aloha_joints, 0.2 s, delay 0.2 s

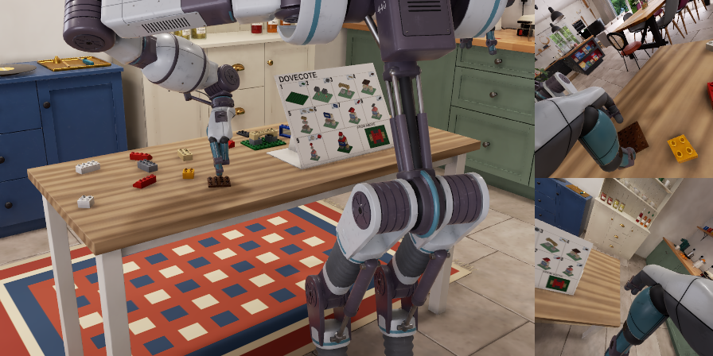R joints 39 145 -49 141 48 -4 75, 406 -489 352, 0 0 -100, 100 0 0, 119, tips 21 -14 152, 30 130 154, 6 130 155. L joints 97 69 -109 125 93 -88 -130, 352 341 46, 0 0 -100, 99 -11 0, 35, tips 22 -19 151, 22 -95 147, 8 -54 91. Torso joints 457. Base. Camera -1159 608 594, 90 -25 -35, -26 -97 0
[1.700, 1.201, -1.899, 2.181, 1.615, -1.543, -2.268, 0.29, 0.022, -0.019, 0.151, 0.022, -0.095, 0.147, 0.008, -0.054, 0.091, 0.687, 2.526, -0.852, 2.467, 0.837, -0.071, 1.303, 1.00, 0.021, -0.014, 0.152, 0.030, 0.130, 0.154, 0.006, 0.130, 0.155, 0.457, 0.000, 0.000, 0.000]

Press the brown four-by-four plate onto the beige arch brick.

[1.699, 1.201, -1.898, 2.180, 1.615, -1.543, -2.268, 0.18, 0.022, -0.028, 0.152, 0.023, -0.086, 0.146, 0.009, -0.054, 0.084, 0.687, 2.526, -0.852, 2.467, 0.837, -0.071, 1.303, 1.00, 0.021, -0.014, 0.152, 0.030, 0.130, 0.154, 0.006, 0.130, 0.155, 0.457, 0.000, 0.000, 0.000]
